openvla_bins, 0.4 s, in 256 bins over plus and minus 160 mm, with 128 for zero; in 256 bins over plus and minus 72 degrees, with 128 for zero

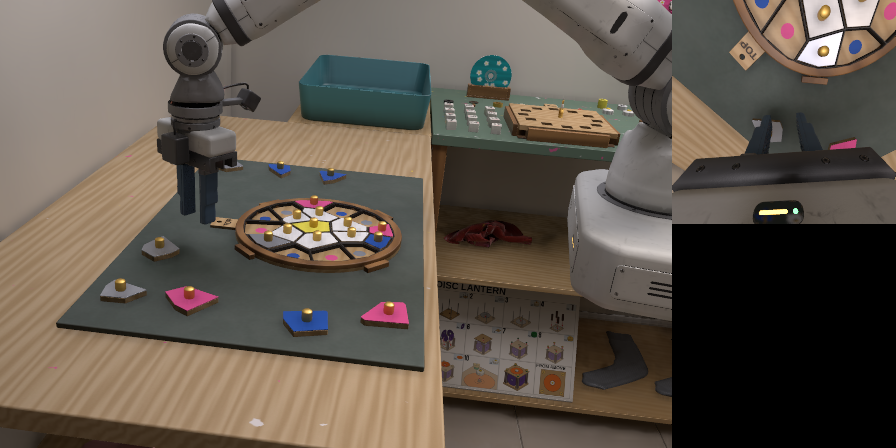R -191 -20 975, -6 92 39, 75 30 -59, 32. Camera 447, 7 -92 -39

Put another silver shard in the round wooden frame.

95 139 125 128 128 128 75
